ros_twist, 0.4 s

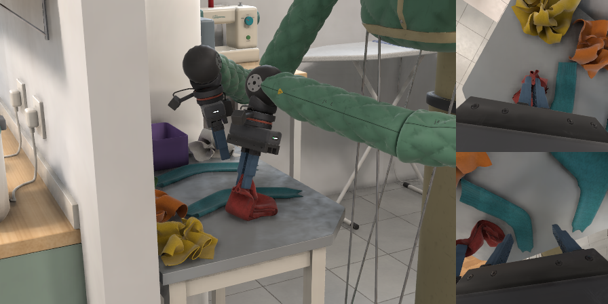R 562 -103 106, -19 7 -98, -29 -96 -1, 80. L 597 81 87, 31 11 -95, 33 -94 0, 5. Base. Camera 1180 1256 560, -40 -87 -30, -90 43 -2

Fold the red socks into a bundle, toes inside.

right_twist: {linear: {x: 0.000, y: 0.000, z: 0.000}, angular: {x: 0.00, y: 0.00, z: 0.00}}
right_gripper: {position: 0.080}
left_twist: {linear: {x: -0.102, y: -0.036, z: -0.014}, angular: {x: 0.14, y: -0.44, z: -0.13}}
left_gripper: {position: 0.003}
cmd_vel: {linear: {x: 0.000, y: 0.000}, angular: {z: 0.000}}
